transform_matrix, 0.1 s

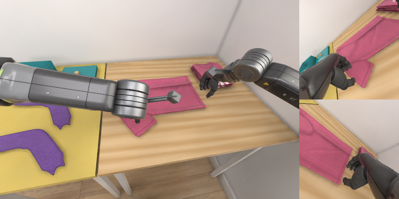R 530 -348 88, 0 0 -100, 100 0 0, 33, tips 15 22 125, 21 70 126, 4 71 126, -12 71 122, -28 74 109. L 450 -34 87, 0 0 -100, -100 1 0, 33, tips 15 -23 125, 21 -71 125, 4 -71 125, -12 -71 122, -28 -73 109. Base. Camera 165 -18 477, 67 -14 -73, -18 -98 3
right matrix: 0.004 1.000 -0.003 0.530 1.000 -0.004 0.004 -0.348 0.004 -0.003 -1.000 0.088; gripper: 0.033; thumb: 0.015 0.022 0.125; index: 0.021 0.070 0.126; middle: 0.004 0.071 0.126; ring: -0.012 0.071 0.122; little: -0.028 0.074 0.109
left matrix: -0.005 -1.000 -0.001 0.450 -1.000 0.005 0.001 -0.034 -0.001 0.001 -1.000 0.087; gripper: 0.033; thumb: 0.015 -0.023 0.125; index: 0.021 -0.071 0.125; middle: 0.004 -0.071 0.125; ring: -0.012 -0.071 0.122; little: -0.028 -0.073 0.109
base: 0.000 0.000 0.000

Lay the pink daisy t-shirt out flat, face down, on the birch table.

right matrix: 0.004 1.000 0.005 0.530 1.000 -0.004 0.003 -0.349 0.003 0.005 -1.000 0.084; gripper: 0.029; thumb: 0.016 0.027 0.124; index: 0.021 0.067 0.125; middle: 0.004 0.070 0.125; ring: -0.012 0.069 0.122; little: -0.028 0.071 0.109
left matrix: -0.005 -1.000 -0.002 0.448 -1.000 0.005 0.001 -0.036 -0.001 0.002 -1.000 0.084; gripper: 0.032; thumb: 0.015 -0.025 0.125; ring: -0.012 -0.069 0.122; little: -0.028 -0.070 0.109
